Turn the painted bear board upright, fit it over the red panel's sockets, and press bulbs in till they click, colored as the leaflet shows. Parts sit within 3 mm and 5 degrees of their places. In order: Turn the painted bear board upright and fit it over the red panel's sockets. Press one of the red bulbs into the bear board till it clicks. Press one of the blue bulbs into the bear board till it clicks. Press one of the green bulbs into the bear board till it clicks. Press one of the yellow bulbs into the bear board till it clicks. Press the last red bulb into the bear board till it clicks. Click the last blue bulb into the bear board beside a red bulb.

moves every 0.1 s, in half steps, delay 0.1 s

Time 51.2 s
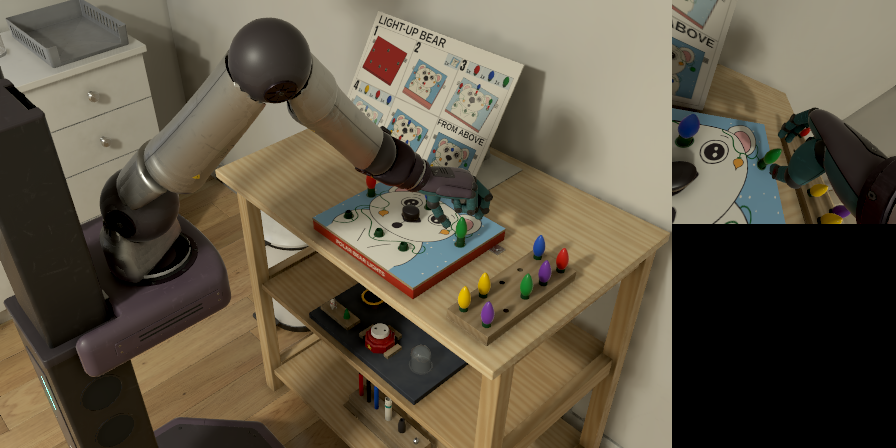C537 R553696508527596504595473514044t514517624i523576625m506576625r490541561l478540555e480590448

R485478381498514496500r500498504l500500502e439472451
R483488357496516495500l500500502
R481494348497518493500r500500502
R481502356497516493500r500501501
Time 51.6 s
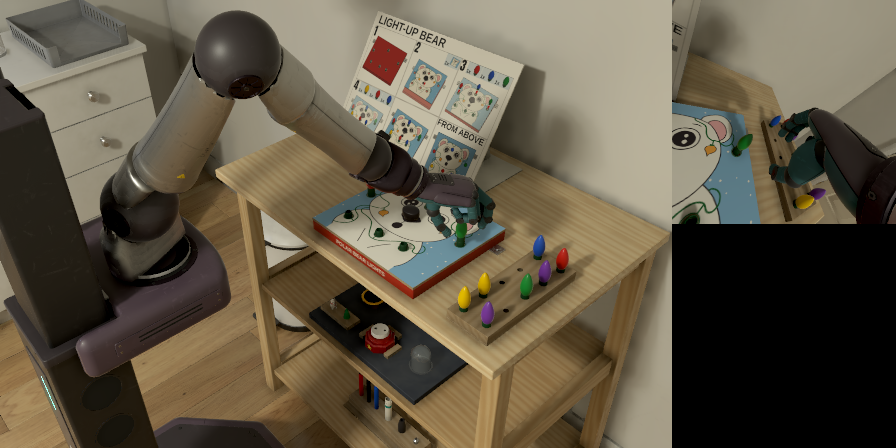C537 R552692493529596502595471509045t515517624i523577625m506576625r490539564l479540558e471586442

R483508369496516495500r500501501
R487514399498512496500
R492516430
R494512461498504499500
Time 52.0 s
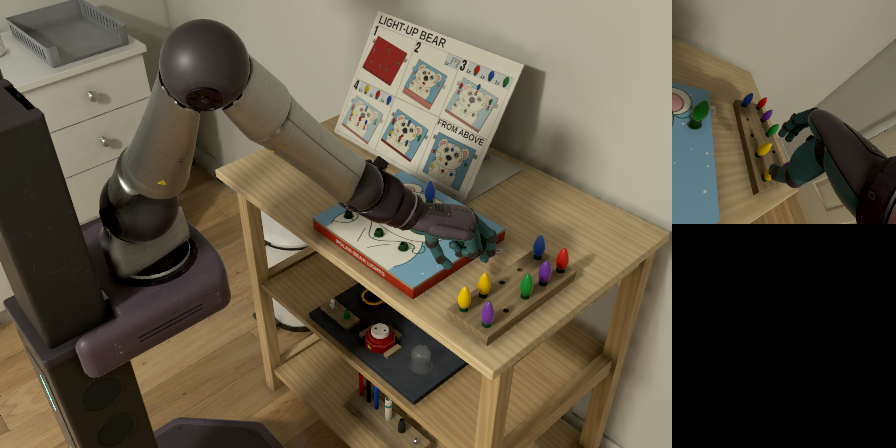C537 R549693472532595498595468501045t515517624i523577625m506576625r490540566l479540559e463585433

R497506480498502499500
hold
hold
hold
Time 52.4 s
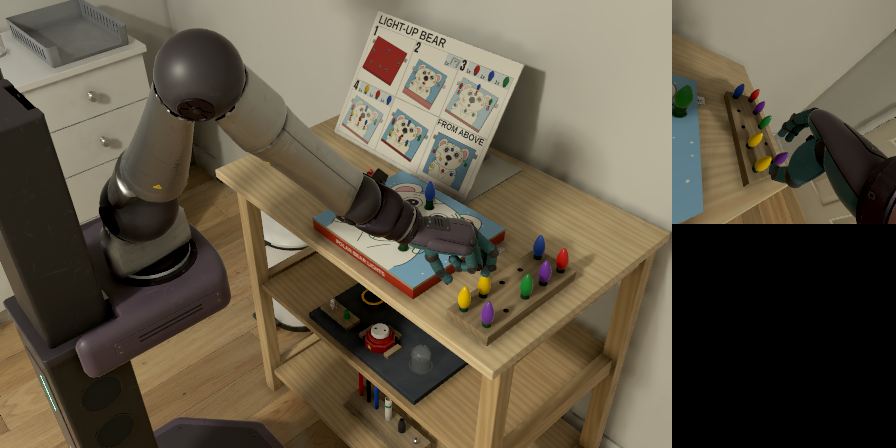C537 R549694467532595497595468500045t515517624i523577625m506576625r490540566l479540559e463586430

hold
hold
hold
R498500503
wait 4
R498510499t500505500i500496500m500495500e509514487
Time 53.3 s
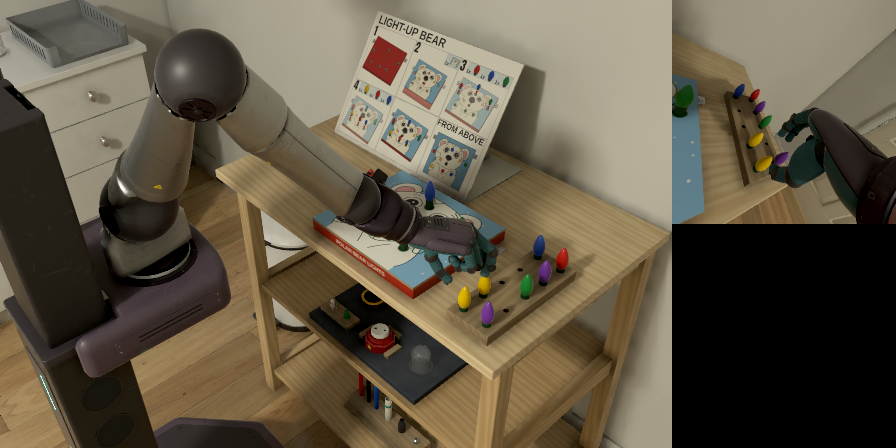C537 R548694468532595497595468500045t515517624i523577625m506576625r490540566l479540559e463586430

R498526499e521526478
R497546498i500495500m500495500e538542468
R498560499t500504500i500496500m500495500e547554465
R497562500i500496500m500495500e548556468
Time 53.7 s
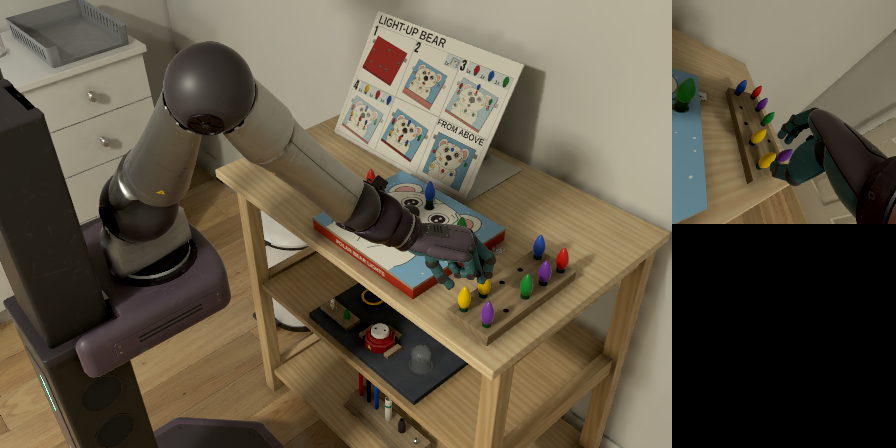C537 R548700467532595497595468500035t515522624i523572625m506571625r490540566l479540559e467591427

R497554500t500503500i500496500m500495500e540550475
R497534500t500503500i500496500m500495500e526534484
Rt500503500i500496500m500495500
Rt500504500i500496500m500495500
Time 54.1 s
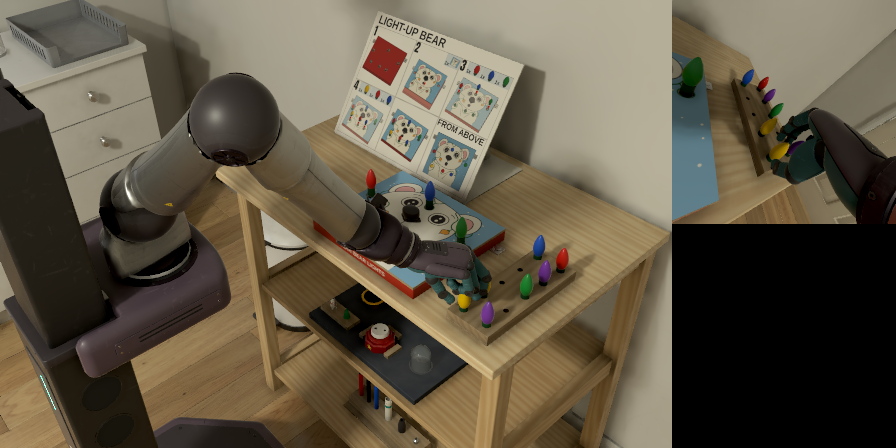C537 R548706467532595497595468500027t515525624i523567625m506565625r490540566l479540559e472597424

R498502499t500504500i500496500m500495500
Rt500504500i500496500m500494500
R498498499t499504500i500496500m500494500
R498488499t499499500i500496500m500499499
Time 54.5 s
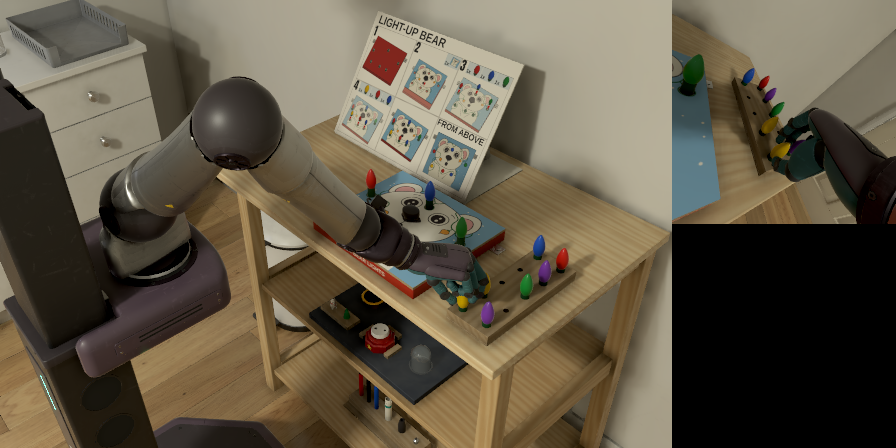C537 R548707467532595497595468500018t516529624i523563625m506559626r490540566l479540559e472598423

R499474502i500495500m500500499
R499460502i500495500
R496452505i500497500
R485452517500498500500t501511498i499498499m500496499r500500499
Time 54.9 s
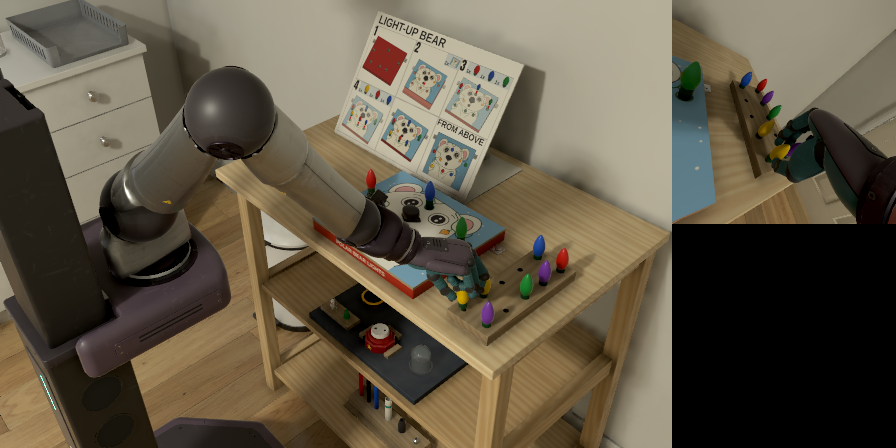C537 R548702467532595497595468500017t515526624i524558626m506559625r490540566l479540559e469593425

R471456536500494503500t502517496i499496498m499493498r500500497l500500497
R449462567499488504500t502514497i499497498m500495498l501500497e472458542
R431468596499484504500t501513496i499494497m499494497r500500497e478458551
R416476619498480506500t501515495i499492497m500493496r500500497l501501498e484462560
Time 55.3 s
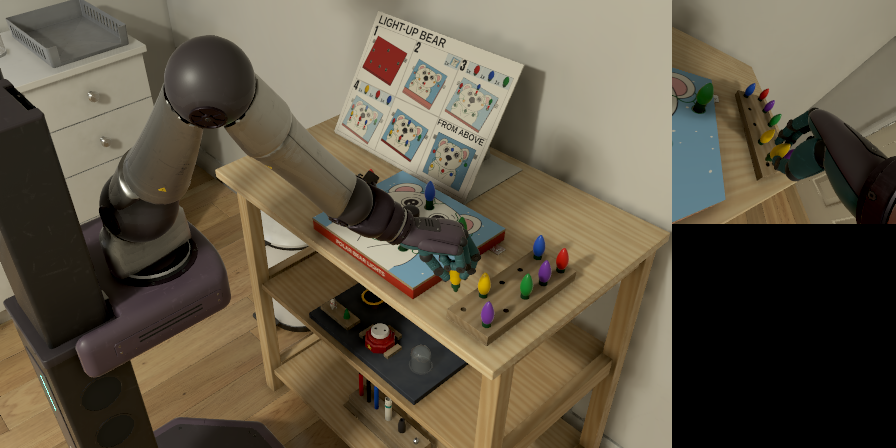C537 R544697474531595498595469503014t515530624i524559625m506558625r490540563l479540557e465588430

R406480630498478506500t501516495m499492496l500500498e488464568
R403484634498476506500t501517495i498491498r500500497l500500498e491468570
R400486638498476506500t501518494i498491497r500500497l500500498e496472571
R400490638500476507500t501520493i498490496m500491496l500501498e503478571
